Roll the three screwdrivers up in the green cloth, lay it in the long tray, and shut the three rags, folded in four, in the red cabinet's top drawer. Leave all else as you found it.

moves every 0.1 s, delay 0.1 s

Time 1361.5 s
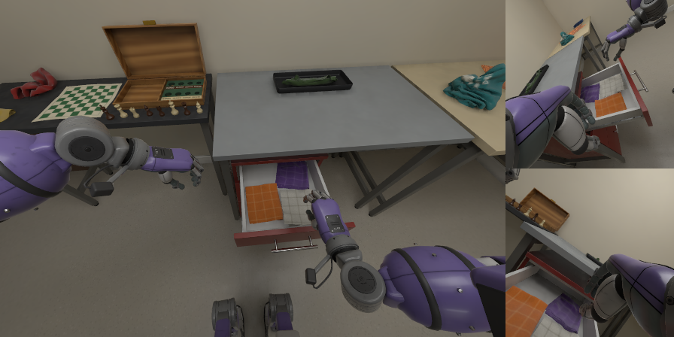C555 R541619299495582557493443582020t515529624i521564625m504564625r488565622e614562249 L456599307500600500409500458020t515471624i521435625m504436625r487435622e381546247 E495555

R496503491502500500500t500503500i500498500m500497500r500497500
R493506482504500501500t500505500i500496500m500495500r500494500
R490510475505500501500m500495500
R490514472506500500500t500504500i500496500m500495500r500495500
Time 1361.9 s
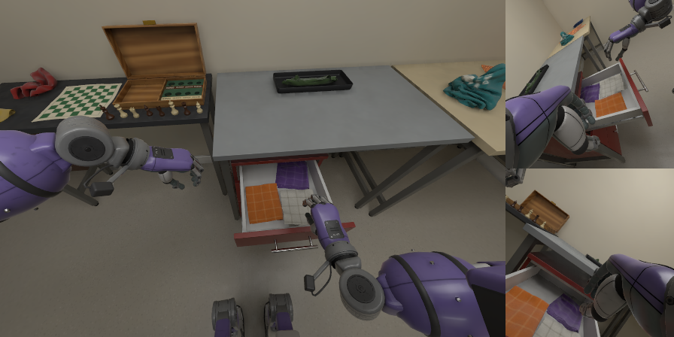C555 R540620295495580559493440580015t515532624i521562625m504562625r488562622e613565247 L456599307500600500409500458020t515471624i521435625m504436625r487435622e381546247 E495555

R490517472506500500500t500504500i500496500m500496500e485524492
R491519475506500501500t500503499i500499499m500499499
R493520481506500501500t501511496i500495498m500497498
R496521486506500500500t500501500i500500501m500499500
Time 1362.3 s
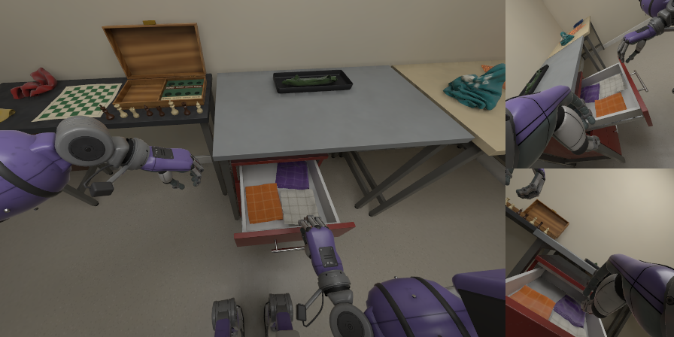C555 R536626284494575566494433574006t515537624i521558625m504557625r488557622e608575244 L456599307500600500409500458020t515471624i521435625m504436625r487435622e381546247 E495555

R499525490507500500500t501506499i500497500m500498500
R500529492507500501500t501511496i499493498m500496499
R500532494506500501500t500496501i500501500m500501500e481518496
R501532496506500500500t499493502i500502501m500502501e480518497
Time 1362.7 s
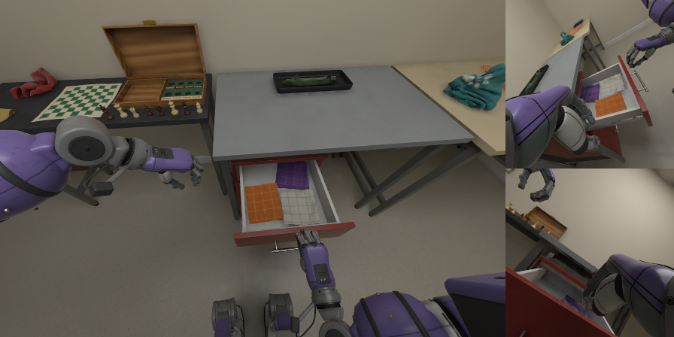C555 R535636280494567574494426567000t516544622i521555624m504554624r488557622e601582240 L456599307500600500409500458020t515471624i521435625m504436625r487435622e381546247 E495555

R500527498506500500500e481516497
R500522500505500500500
R500516502503500500500
R500513505503501500500
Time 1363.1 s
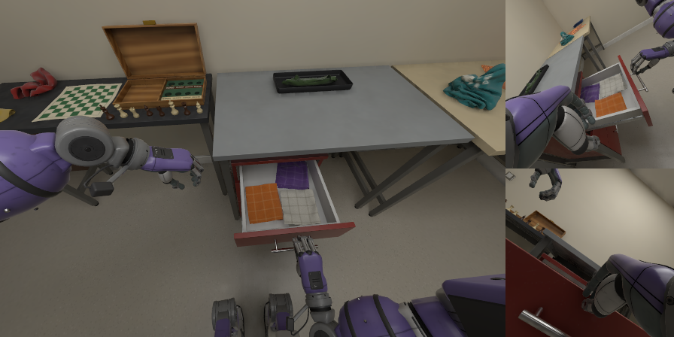C555 R535648279493560579495420560004t515538624i521557625m504556625r488557622e593589239 L456599308500600500409500458020t515471624i521435625m504436625r487435622e381546247 E495555

R500508506502501500500
R499505505501500500500
R500502503501500500500
hold
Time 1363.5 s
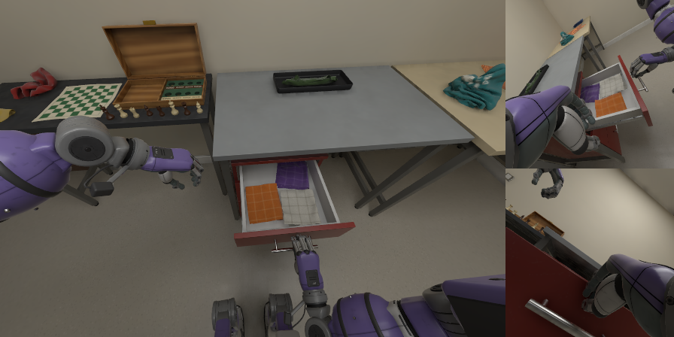C555 R535652281494558582495418557004t515538624i521557625m504556625r488557622e590591239 L456599308500600500409500458020t515471624i521435625m504436625r487435622e381546247 E495555

hold
R500500502
R500500504
R499500507
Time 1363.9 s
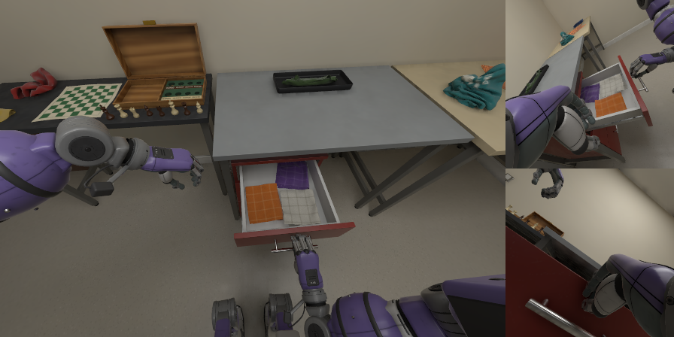C555 R535652281494557582495418557004t515538624i521557625m504556625r488557622e590592239 L456599308500600500409500458020t515471624i521435625m504436625r487435622e381546247 E495555

R499500509
R499500512
R499500513m500502501
R499500514m499503501
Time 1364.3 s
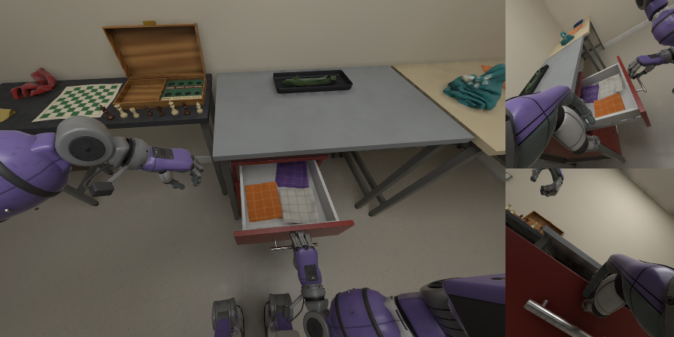C555 R535652284494557582495418557003t515538624i521556625m504554625r488557622e590591240 L456599308500600500409500458020t515471624i521435625m504436625r487435622e381546247 E495555

R499500515
R499500517m499504501
R499501518i501501500
R499500519m500504502
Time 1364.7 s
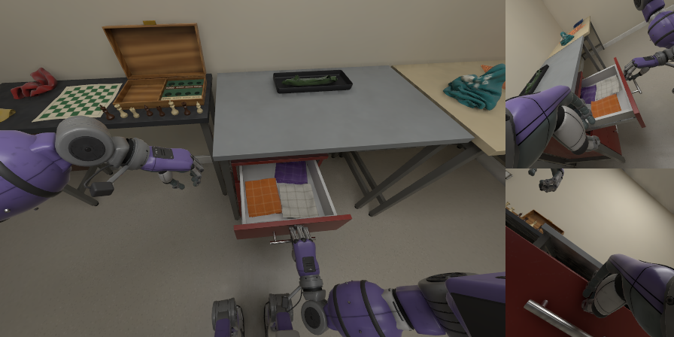C555 R534652290494557582495418557003t515537624i521556625m504554624r488557622e590591242 L456599308500600500409500458020t515471624i521435625m504436625r487435622e381546247 E495555

R499500519m500504502e499498512
R499500520
R498500522i499500500m500504502
R498500523m500505502
